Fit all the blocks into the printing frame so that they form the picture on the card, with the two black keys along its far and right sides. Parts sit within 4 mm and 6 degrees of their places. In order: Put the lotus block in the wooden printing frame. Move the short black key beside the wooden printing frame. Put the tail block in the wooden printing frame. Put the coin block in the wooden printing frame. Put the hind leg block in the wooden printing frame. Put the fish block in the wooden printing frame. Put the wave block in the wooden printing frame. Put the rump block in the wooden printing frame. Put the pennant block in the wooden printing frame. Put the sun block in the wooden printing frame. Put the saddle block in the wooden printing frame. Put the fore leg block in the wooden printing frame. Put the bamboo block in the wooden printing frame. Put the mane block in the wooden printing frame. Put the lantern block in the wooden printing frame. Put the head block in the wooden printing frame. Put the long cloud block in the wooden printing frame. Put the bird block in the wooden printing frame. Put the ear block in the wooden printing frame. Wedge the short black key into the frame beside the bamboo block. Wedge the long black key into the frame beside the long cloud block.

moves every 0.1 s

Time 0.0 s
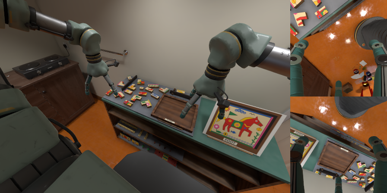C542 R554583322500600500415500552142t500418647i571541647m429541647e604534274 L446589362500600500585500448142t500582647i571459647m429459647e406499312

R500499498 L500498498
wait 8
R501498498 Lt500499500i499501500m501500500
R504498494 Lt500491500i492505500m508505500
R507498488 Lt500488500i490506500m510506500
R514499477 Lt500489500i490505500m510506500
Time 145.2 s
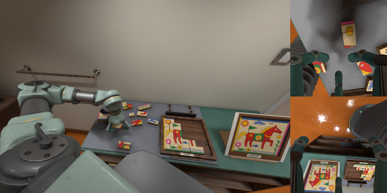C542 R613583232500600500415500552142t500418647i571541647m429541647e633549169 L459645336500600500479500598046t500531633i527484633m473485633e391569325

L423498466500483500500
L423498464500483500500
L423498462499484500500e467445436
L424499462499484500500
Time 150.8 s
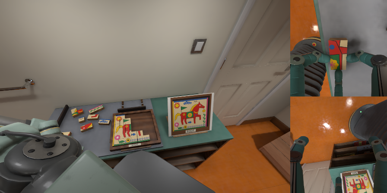C542 R614582232500600500415500552142t500418647i571541647m429541647e633549170 L401659306500600500442500581037t500527633i524485633m478487632e369541285

Li493506495m505503496
Lm504502498
Lt500494497
hold
Li493507496
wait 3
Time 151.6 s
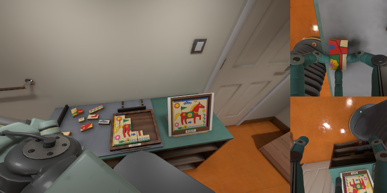C542 R614582232500600500415500552142t500418647i571541647m429541647e633549170 L401659306500600500442500581037t500527633i524485633m479488631e369541285

L500499499
L501499499m503501500
Li494508496
hold
hold
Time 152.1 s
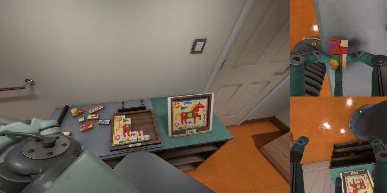C542 R614582232500600500415500552142t500418647i571541647m429541647e633549170 L401659306500600500442500581037t500527633i524486633m479488632e369541285

L500496499
L500492499
L499484499
L500478499
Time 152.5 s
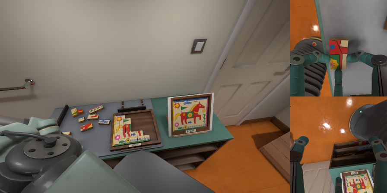C542 R614582232500600500415500552142t500418647i571541647m429541647e633549170 L402656306500600500442500581037t500527633i524486633m479488632e369539284

L504473502500504500500
L510473507500511500500t500493496i493508495m501501500
L520478516500523500500
L530485523500534500500
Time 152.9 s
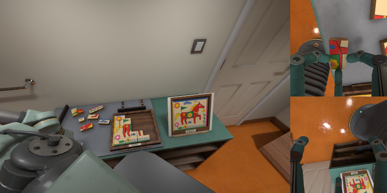C542 R614582232500600500415500552142t500418647i571541647m429541647e633549170 L406648309500600500456500590037t500527633i524486633m479488632e370533283

L540492530500545500500
L547496533500552499500
L550498533500555499500
L551499532500557500500
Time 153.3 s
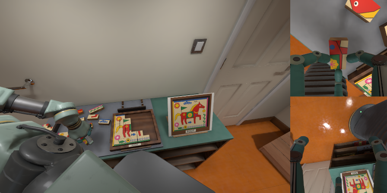C542 R614582232500600500415500552142t500418647i571541647m429541647e633549170 L421646320500600500515500599037t500527633i524486633m479488632e374538297

L552499530501557500500
L552499528501557500500
L553499525500557500500
L553499524500557500500
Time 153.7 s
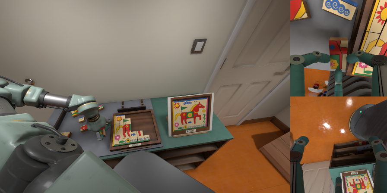C542 R614582232500600500415500552142t500418647i571541647m429541647e633549170 L440646330500600500574500567037t500527633i524486633m479488632e379553311

L554499522500557500500
L553498520501557499500i494508495m500500499
L554498517501558499500e539544535
L554498515501558500500
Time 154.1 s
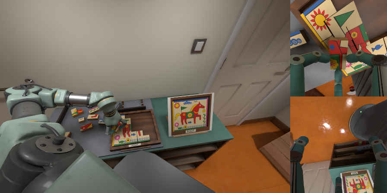C542 R613582232500600500415500552142t500418647i571541647m429541647e633549170 L458646337500600500600500505037t500527633i524486633m479487632e389571322

L555499513501558500500
L554499511500557500500
L550499508500553500500t500494497i494507496m504503497
L544498506500546500500
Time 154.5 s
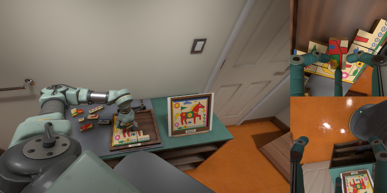C542 R613582232500600500415500552142t500418647i571541647m429541647e632549170 L476646341500600500582500442037t500527633i524486633m479488631e405580334

L533498504501535500500i494508495m502501499
L522499502501523500500
L511499500500512500500
hold
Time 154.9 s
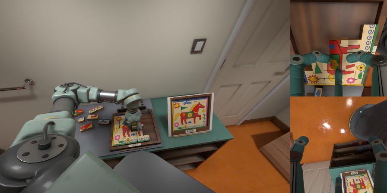C542 R613582232500600500415500552142t500418647i571541647m429541647e632549169 L484646342500600500563500422037t500527633i524486632m479488631e414582339

hold
hold
L497501499
L496503498500499499500
L496507498
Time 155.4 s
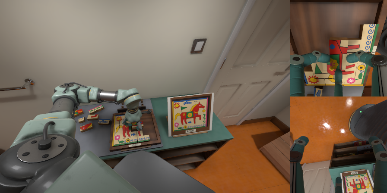C542 R613582232500600500415500552142t500418647i571541647m429541647e632549169 L484647342500600500563500422037t500527633i524486632m479488631e414582339

L498511498
L499514499
L499515499
L499513499
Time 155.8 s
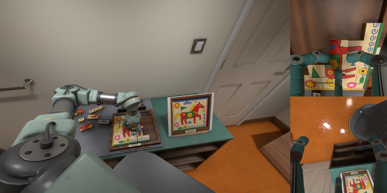C542 R613582232500600500415500552142t500418647i571541647m429541647e632549169 L483651341500600500563499423037t500527633i524486632m479488631e413584338

L499510499
L498507498
L497505497
L496503496
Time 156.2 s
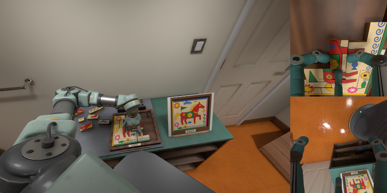C542 R613582232500600500415500552142t500418647i571541647m429541647e632549169 L483655341500600500564499423037t500527633i524486632m479488631e413585338

L495501496
L496500497
hold
hold
